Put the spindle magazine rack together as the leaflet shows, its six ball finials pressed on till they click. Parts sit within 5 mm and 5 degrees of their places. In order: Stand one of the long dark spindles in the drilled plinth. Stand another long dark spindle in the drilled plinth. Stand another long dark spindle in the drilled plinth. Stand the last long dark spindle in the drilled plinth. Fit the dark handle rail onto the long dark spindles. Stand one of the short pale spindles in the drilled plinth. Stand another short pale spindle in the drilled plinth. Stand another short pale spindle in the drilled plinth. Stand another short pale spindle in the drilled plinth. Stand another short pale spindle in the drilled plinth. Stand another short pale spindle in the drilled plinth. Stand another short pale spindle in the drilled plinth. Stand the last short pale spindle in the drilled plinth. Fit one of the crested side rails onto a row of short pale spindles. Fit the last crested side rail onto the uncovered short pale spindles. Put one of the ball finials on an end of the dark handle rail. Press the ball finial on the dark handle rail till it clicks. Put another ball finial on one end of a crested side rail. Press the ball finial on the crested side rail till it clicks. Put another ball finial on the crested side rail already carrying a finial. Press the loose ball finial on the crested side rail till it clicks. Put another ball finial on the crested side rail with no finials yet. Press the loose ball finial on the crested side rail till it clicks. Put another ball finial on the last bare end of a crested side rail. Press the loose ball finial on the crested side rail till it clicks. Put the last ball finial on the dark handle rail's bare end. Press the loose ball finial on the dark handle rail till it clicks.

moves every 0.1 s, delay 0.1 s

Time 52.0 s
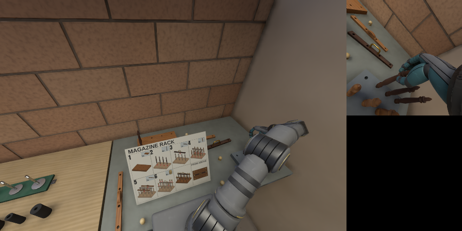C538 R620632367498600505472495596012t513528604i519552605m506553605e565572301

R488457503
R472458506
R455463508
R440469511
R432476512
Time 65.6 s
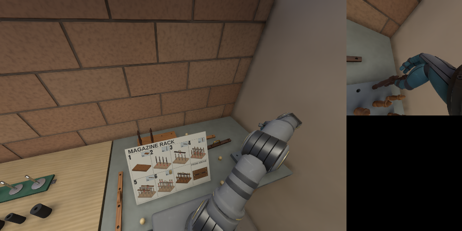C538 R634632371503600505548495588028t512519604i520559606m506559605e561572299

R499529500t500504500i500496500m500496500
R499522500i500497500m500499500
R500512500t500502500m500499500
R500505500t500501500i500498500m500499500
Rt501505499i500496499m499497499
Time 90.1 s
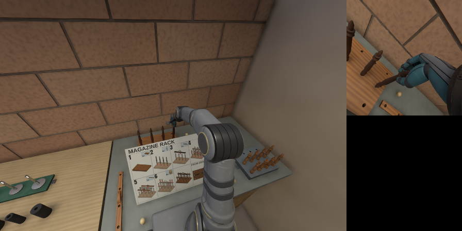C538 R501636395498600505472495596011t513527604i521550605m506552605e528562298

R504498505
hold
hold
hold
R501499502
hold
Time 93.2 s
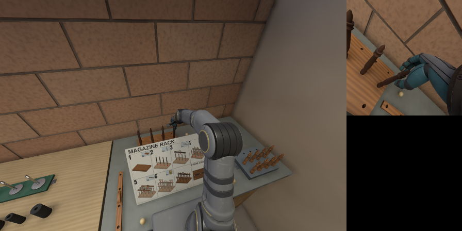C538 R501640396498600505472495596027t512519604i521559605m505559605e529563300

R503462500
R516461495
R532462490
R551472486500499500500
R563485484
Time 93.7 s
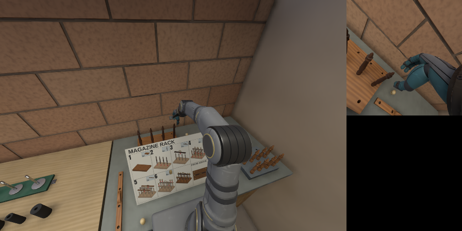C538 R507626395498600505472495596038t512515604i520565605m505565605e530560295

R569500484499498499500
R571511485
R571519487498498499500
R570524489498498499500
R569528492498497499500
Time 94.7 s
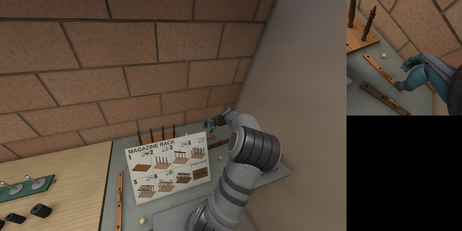C538 R560640387499600502467498594038t512515604i520565605m505565605e546562294

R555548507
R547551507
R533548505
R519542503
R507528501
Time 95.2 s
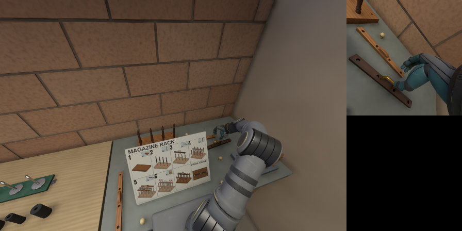C538 R579658389500600500464500593038t512515604i520565605m505565605e560574303

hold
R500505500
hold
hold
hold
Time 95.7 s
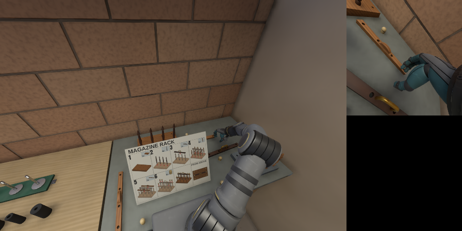C538 R580664389500600500465500594038t512515604i520565605m505565605e563578305

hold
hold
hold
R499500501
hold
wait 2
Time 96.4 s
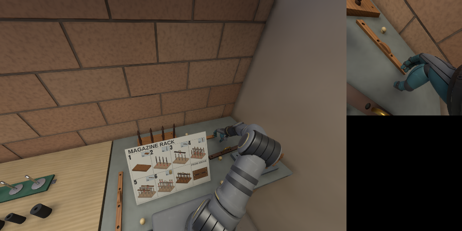C538 R580664389500600500465500594038t512515604i520565605m505565605e563578305

R505490493502499496500
R511480485503499491500
R519474476506500485500
R524476469507500481500
R528490466508500479500
R528506467507500480500
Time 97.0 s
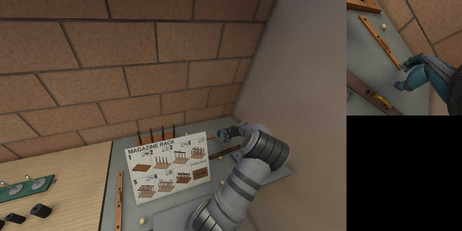C538 R585658384513599505464500593038t512515604i520565605m505565605e561571298

R521519476505500485500
R512525486503500491500
R504520494
hold
R500504500500500499500
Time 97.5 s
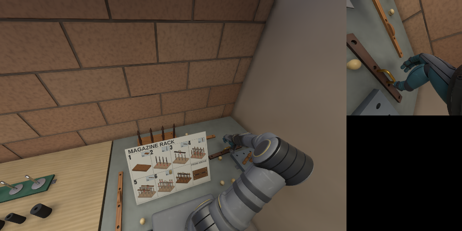C538 R593663375531594512464500593038t512515604i520565605m505565605e565569290

hold
hold
hold
R500510501
R501521501
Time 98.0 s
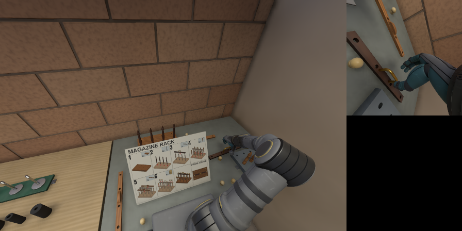C538 R593664375532594512464500593038t512515604i520565605m505565605e565570290

R501531501
R501535501
R500535501
R500532500t500503500i500497500m500498500
R499524500t500504500i500495500m500496500
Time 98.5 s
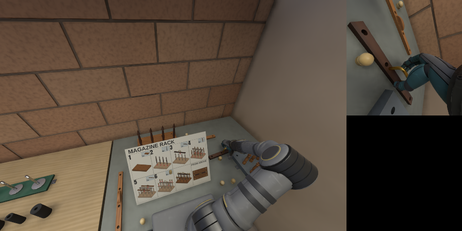C538 R594676375532594512464500593038t512515604i520565605m505565605e573577291

R499515500
R499508500t500503500i500499500m500499500
Rt501509499i500497500m500497500
Rt500501500i500499500m501500500
Rt501505499i500496500m500497500
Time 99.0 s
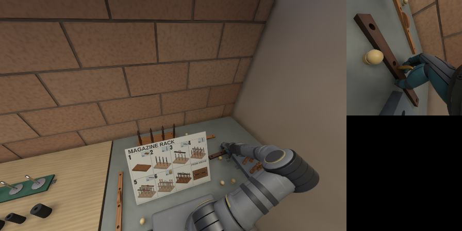C538 R594681375532594512464500593026t513522604i519560605m505560605e577582291

Rt501510498i500493499m500494499
R500501500t501514496i500491498m500492498
Rm500494498
Rt501512496i499491498m500493498
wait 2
R500489500
R500476500
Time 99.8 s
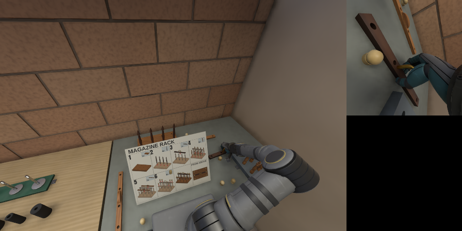C538 R594681375532594512464500593019t513525603i519557605m506557604e577582291

R496459503t500510497i500493498m499495498
R491448506t500508498i500495499m499497499
R483441512t500510498i500494499m499496499
R475437518t501512497m500495499
R468437523t501514496i499493498m500494498
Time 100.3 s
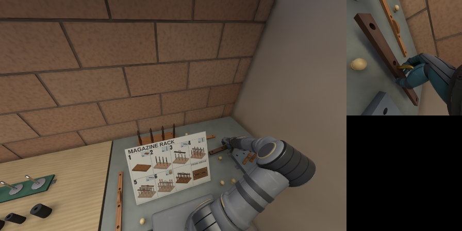C538 R592667376532594512464500593020t513524604i520556605m505557605e567572291

R463438526500501500500i499492498
R459441527t501515496i499491498m500492498
R455444527
R450447525500502500500
R446451521
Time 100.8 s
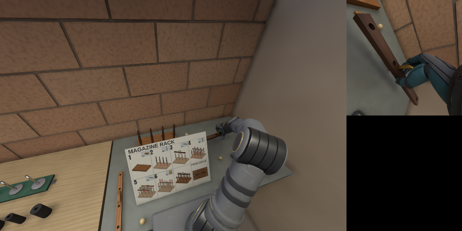C538 R578643386532594512465500594019t513525604i520556606m506557605e547562293

R440456517500502500500
R437460513
R433466508500502500500
R431470505
R428475501500502501500
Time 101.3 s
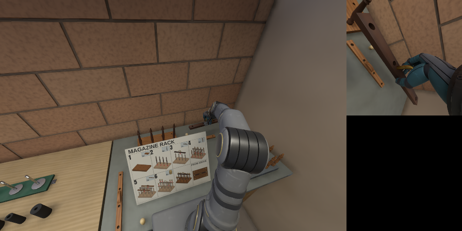C538 R555626392533594511466501594019t513524604i520556606m506556605e535559290

R427478499501502501500t502515495m499493497
R426481497
R426484496500502500500
R425486496500502500500
R425489495
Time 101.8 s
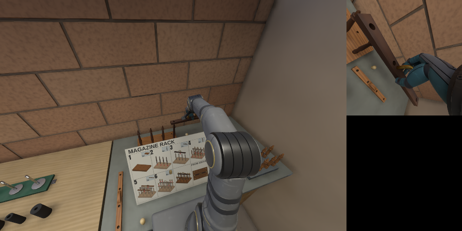C538 R526617392533594511468500595019t513524604i520556606m505556605e528557287

R425492495500502501500
R425494495
R424499495500502501500
R425504495
R428513495
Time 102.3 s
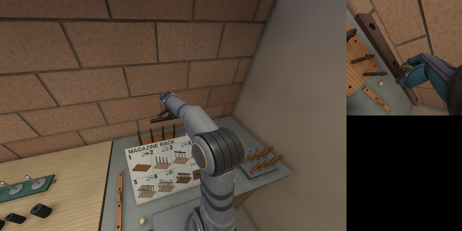C538 R493614390533594510471500596019t514524604i520556606m505556605e520560292

R435521495501501500500
R453529496
R473532498
R489527499
R497518500
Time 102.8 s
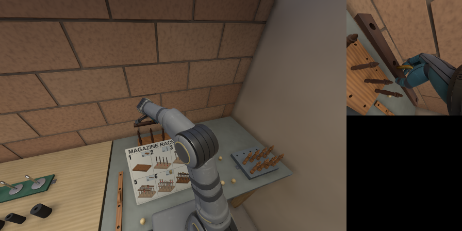C538 R473622389533594510472500596019t514524604i520556606m505556605e513563297

R500510500
hold
hold
hold
hold
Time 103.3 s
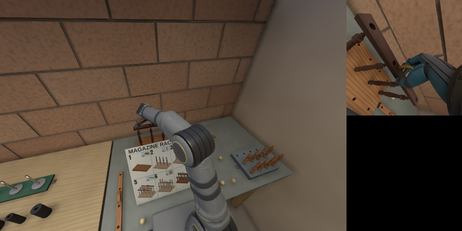C538 R472627388533594510472499596019t514524604i520556606m505556605e512564298

hold
hold
R502499500
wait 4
R501504500
R501508500
R500512500
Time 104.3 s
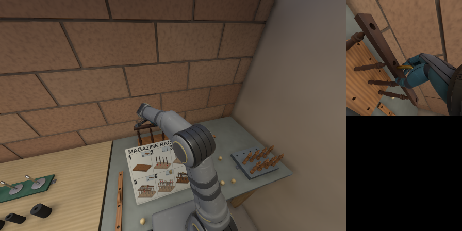C538 R473627388533594510472499596019t514524604i520556606m505556605e512564298

R500514500
R501514500
R501514500
R501514500i498491497
R500513500
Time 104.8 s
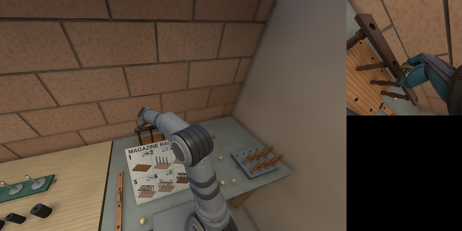C538 R473633388533594510472499596019t514524604i520556606m505556605e511565299

R500509500
hold
hold
hold
hold
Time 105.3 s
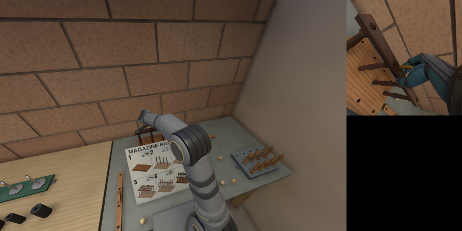C538 R472636388533594510472499596020t513524604i520557606m505556605e511565299

Rt501508498i500496499m500497499
Rt501500500i500500501m500499500
Rt500499500i500501500m500501500
Rt500498500i500501500m500502500
Rt500498500i500502499m500502500
Rt500498500i500503500m500503500
Rt500495500i500504500m500504500
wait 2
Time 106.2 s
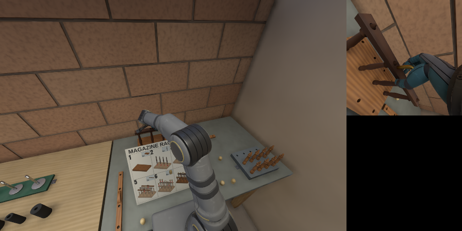C538 R472636388533594510472499596027t513520604i519560606m505560605e511565299

Rt499498500
hold
hold
R501488501
R501477501
R501466501
